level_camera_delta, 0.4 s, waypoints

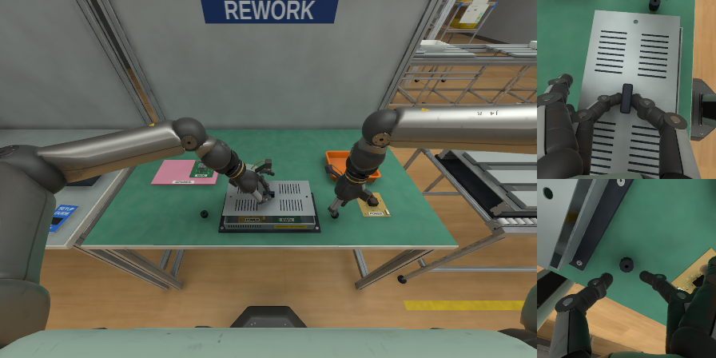R 239 517 333, 0 100 0, 77 0 63, 37, tips 0 -28 145, 23 103 129, 0 26 147, -23 99 132. L -4 489 371, 56 82 9, 5 7 -100, 7, tips 0 13 143, 23 -78 145, 0 -11 146, -23 -85 143. Base. Head 0 48. Camera 579, 0 75 67, 100 0 0

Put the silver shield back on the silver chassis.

R499500500500500500501t500499500m500500500r500504496 L500504484499500500493t500473484i500501500m500542470r500496497 B500500500 E503501
